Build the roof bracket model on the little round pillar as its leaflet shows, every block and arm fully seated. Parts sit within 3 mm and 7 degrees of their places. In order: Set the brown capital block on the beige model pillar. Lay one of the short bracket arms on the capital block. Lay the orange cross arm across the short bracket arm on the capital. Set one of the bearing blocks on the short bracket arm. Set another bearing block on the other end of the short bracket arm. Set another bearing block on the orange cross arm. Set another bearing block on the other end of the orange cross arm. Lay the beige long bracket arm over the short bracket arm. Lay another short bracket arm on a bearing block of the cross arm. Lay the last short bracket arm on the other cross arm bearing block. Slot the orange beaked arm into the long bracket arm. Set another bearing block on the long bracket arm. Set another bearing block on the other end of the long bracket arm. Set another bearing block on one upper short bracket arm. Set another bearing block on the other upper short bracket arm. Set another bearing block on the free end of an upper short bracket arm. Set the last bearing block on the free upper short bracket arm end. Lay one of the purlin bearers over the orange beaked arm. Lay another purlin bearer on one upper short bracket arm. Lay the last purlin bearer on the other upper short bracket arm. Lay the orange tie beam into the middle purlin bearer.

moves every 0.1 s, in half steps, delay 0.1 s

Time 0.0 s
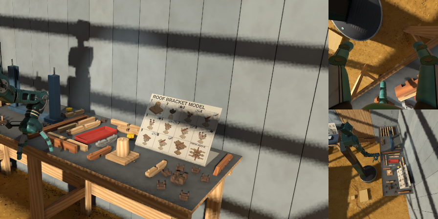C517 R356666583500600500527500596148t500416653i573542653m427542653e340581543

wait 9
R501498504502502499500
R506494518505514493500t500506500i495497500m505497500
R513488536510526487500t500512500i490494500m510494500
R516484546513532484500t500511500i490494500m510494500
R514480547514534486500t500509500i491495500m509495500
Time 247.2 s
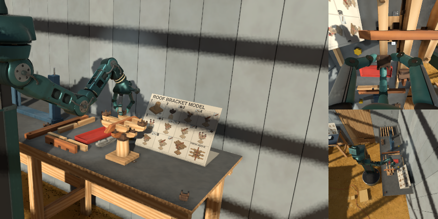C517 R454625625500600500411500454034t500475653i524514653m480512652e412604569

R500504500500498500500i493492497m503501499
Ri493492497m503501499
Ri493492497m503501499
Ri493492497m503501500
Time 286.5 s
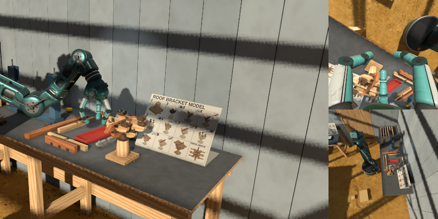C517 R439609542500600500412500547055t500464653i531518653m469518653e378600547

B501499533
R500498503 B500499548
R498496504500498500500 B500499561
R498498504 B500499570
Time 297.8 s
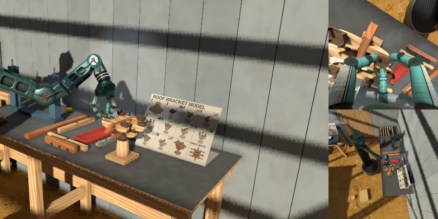C517 R438622600500600501417500556036t500475652i524514652m477513653e373599585

R500510503i493498498m508497497
R498512501i492498498m508498498
R500512500i492498498m508498498
R500510500i492498498m508498498
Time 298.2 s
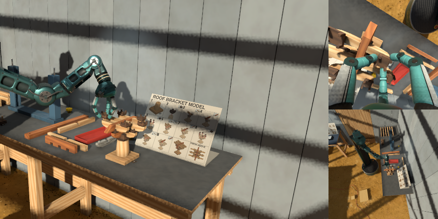C517 R438624600500600500418500557036t500475652i524514652m477513652e372600585

R500508500i493498498m508498497
R499506498i493498498m508498497
R500504497500498500500i492498498m508498497
Ri492498498m508498498
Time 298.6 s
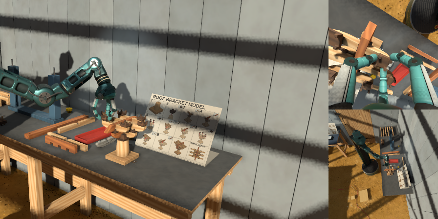C517 R438625600500600500418500557036t500475652i524514652m477513653e372601585

R500504497500498500500i492498498m508498498
Ri492498497m508498497
R500502500i492498498m508498497
Ri492498498m508498497
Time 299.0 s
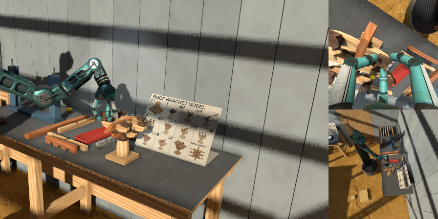C517 R438626600500600500417500556036t500475652i524514652m477513653e372601585

Ri493499498m508498498
Rt500502499i494499498m506498498
Rt500501499i498500499m502499499
Rt500499500i501500500m499500500
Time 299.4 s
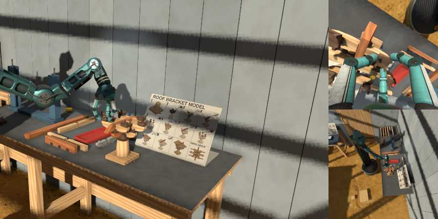C517 R438626600500600500417500556036t500475652i524514653m477513653e372601585

Rt500499500i501501500m499501500
Rt500498500i501501500m498501500
Rt500497500i502501500m498501500
Rt500494500i505503500m496503500
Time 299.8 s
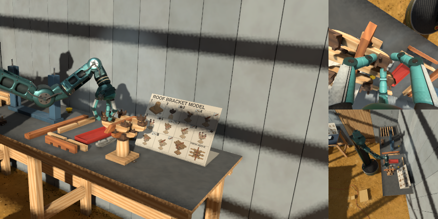C517 R438626600500600500417500556039t500474652i525515653m475514653e372601585

Rt500492500i506503500m494503500
hold
hold
R500496500
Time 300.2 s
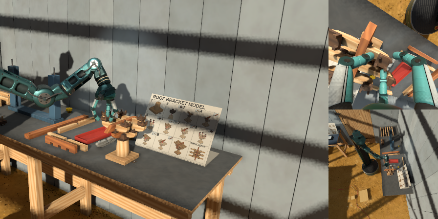C517 R438626600500600500417500556053t500466652i530518653m470517653e372601585

R500478500
R500458500
R500444500
R500448500
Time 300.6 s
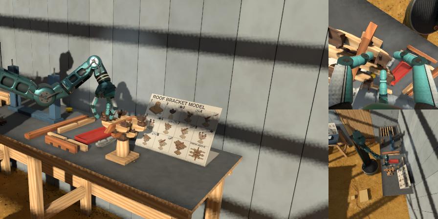C517 R438622600500600500417500556055t500465652i531518653m469518653e373599585

R500466500
R499488498
hold
hold
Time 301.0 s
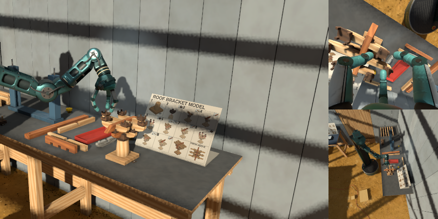C517 R438615600500600500417500556055t500465652i531518653m469518653e375595586

R476496531500488500500t500502501i497498500m503498500
R448494564500478500500t500504501i495497500m505497500
R427494586500472500500t500505500
R421498588500472500500t500506500i495497500m504497500
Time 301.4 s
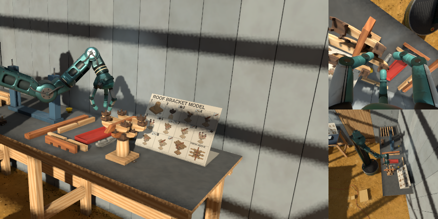C517 R433614605500600500413500549050t500466653i529517653m471517653e372597589

R419512585501472502500t500505498i495497498m505497498
R419532575501474502500t500502500i498499500m502499500
R418554557501476502500
R418572542498478501500
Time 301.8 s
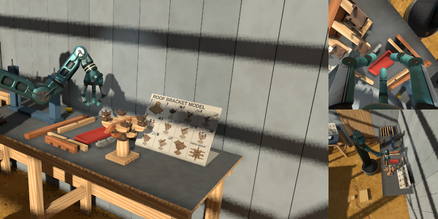C517 R417617623500600500405500532038t500473652i524514652m476514652e362603598

R421582532498482501500
R421584529500484500500
R421586526501486502500
R424586527501486502500
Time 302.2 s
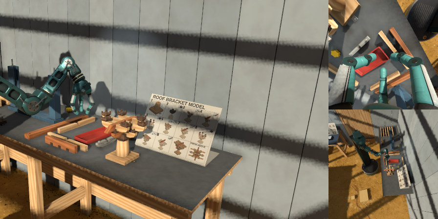C517 R400632630500600500402500518040t500472653i525514653m476514653e348617597

R430588530501486502500
R435590531500486500500
R451584526500488500500
R470570516500492500500
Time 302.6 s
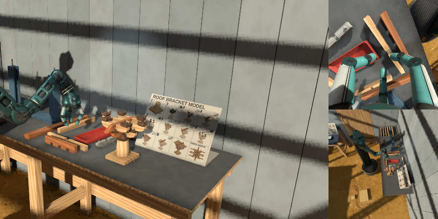C517 R386650636500600500400500509040t500472653i525514653m476514653e335628593

R488542507501496502500
R497518502
hold
hold
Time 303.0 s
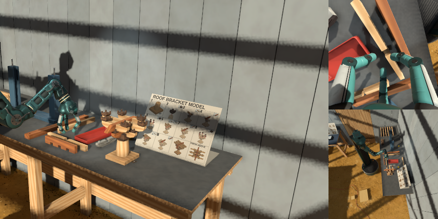C517 R382660639499600500400499505040t500472653i525514653m476514653e331631590

hold
R499504498
R499508498
R499512498
R500512500
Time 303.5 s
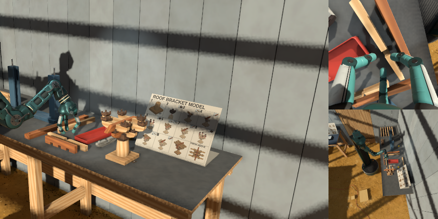C517 R382661638499600500400499505040t500472653i525514653m476514653e331631590

R500512500
R499510498
R499512498
R499512498499498498500
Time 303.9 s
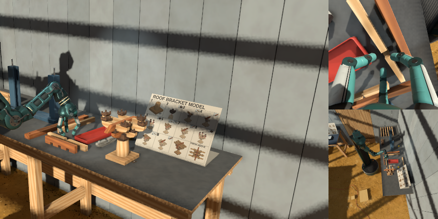C517 R382663638499600500400499505040t500472653i525514653m476514653e330632589

R499512498
R499512498
R500512500
R500512500
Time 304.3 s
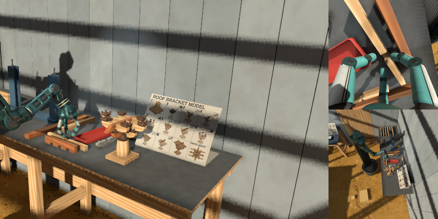C517 R381666638500600499400500504040t500472653i525514653m476514653e329633588

R500512500
R500512500
R500512500
R499512498
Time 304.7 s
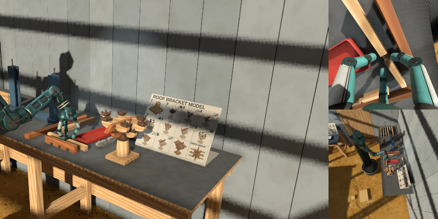C517 R381669638500600500400500504040t500472653i525514653m476514653e329633588

R499512498
R500512500
R500512500
R499512498
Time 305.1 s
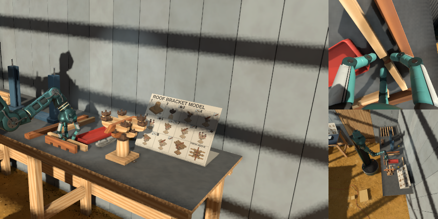C517 R381671638500600500400500504040t500472653i524514653m476514653e328633587

R499514498
R499516498
R500512500
R500512500
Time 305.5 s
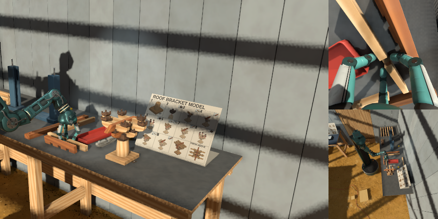C517 R381673638500600499400500504039t500472653i524514653m476514653e328634587

R500510500
hold
hold
hold
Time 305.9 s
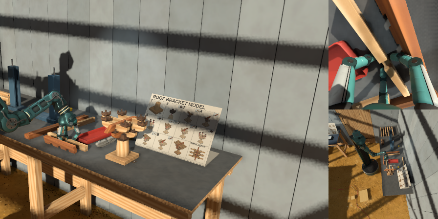C517 R381676638500600499400500504039t500472653i524514653m476514653e328634586

Rt500504500i496498500m504498500
Rt500506500i495497500m505497500
Rm505497500
Rt500506500i495497500m505497500
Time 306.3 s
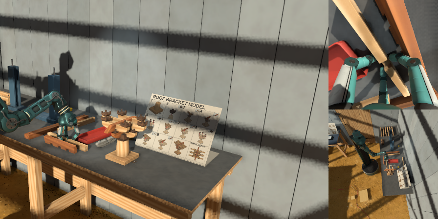C517 R381675638500600499400500504031t500476653i521512653m479512653e328634586

Rt500506500i499500500m505497500
Rt500500499m506497499
Rt500499499m506496499
Rm506497499
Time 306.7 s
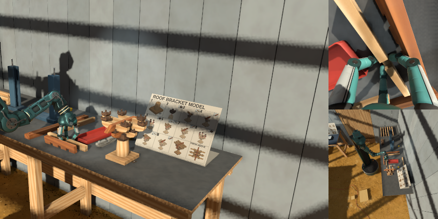C517 R381675638500600500400500504026t500479653i521512654m483510653e328634586

Rm506497499
Rt500501500i495497498m504498498
Rt500506498i490494495m508495495
Rt500510496i484491493m513493492
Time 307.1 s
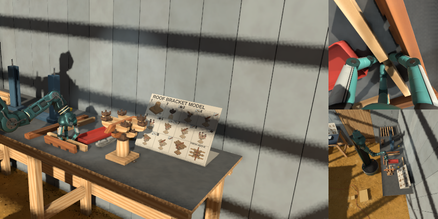C517 R381675638500600499400500504025t500479652i522512653m486508653e328634586

Rt500509496i483490492m514492492
Rm512493493
hold
hold
hold
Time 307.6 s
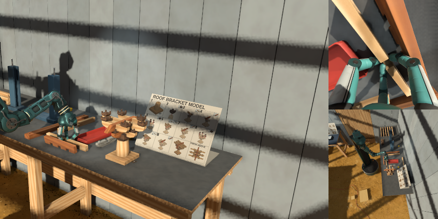C517 R381676638500600500400500504018t500485650i521512653m489506651e328634586

hold
R500492500
R500468500
R501444502
R500432500
R500440500
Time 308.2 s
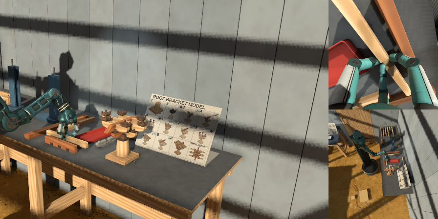C517 R381670638500600500400500504018t500485650i521512653m489506651e328633587

R500464500
hold
hold
R510462503500498500500
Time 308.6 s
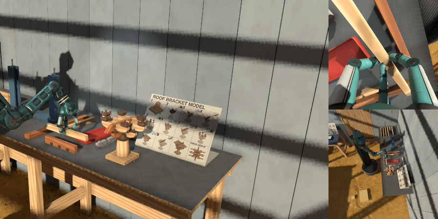C517 R381662638500600500400500504018t500485650i521512653m489506651e330632589

R518424506
R526396510500496500500
R527394509
R530388512498496501500
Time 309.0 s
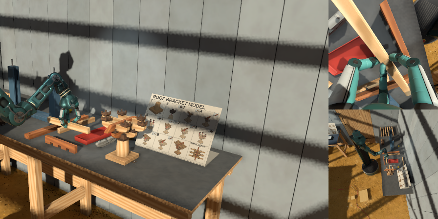C517 R384650639500600500400500502018t500485650i521512653m489506651e334627594

R534392514498496501500
R539396517498494501500
R548398516498494501500
R562410504498494501500
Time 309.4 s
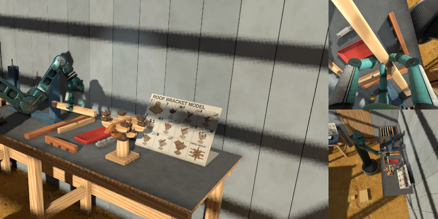C517 R391627642500600499400500499018t500485650i521512653m489506651e344615604

R575424489500494500500
R592450471499494498500
R597474459497494500500
R600494452
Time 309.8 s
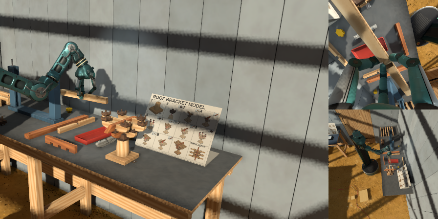C517 R406612640499600498400499495018t500485650i521512653m489506651e356600607

R597500449500496500500
R584504454
R568502464499498498500
R538502480
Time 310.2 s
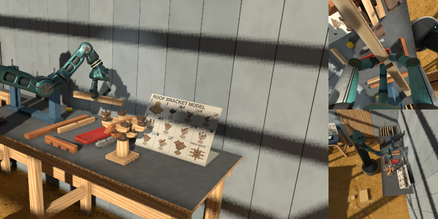C517 R425611630498600496400498492018t500485650i521512653m489506651e367594600

hold
hold
hold
R500500500
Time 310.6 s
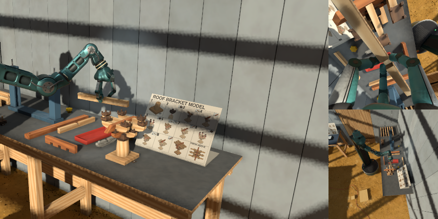C517 R430612628499600496400498492018t500485650i521512653m489506651e369592598

hold
B504500495
B517500482
R502500499 B533499465
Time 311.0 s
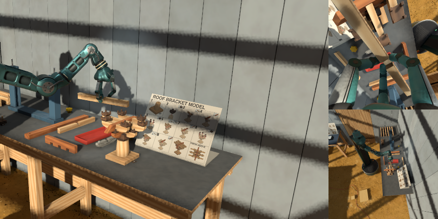C517 R431612628499600496400499492018t500485650i521512653m489506651e370592598

R510504497 B543498453
R516508495 B543498452
B534499463
R492494499 B518500482
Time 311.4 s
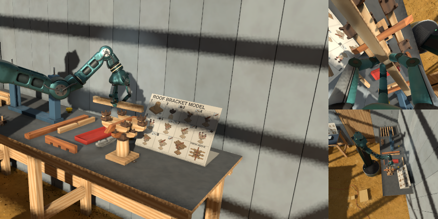C517 R455612611498600496400498504018t500485650i521512653m489506651e390592589

hold
R482490506
hold
hold
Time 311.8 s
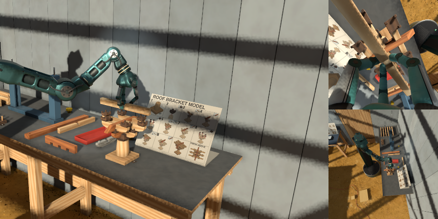C517 R459611606499600496400499507018t500486650i521512653m489506651e395592586

hold
hold
hold
hold
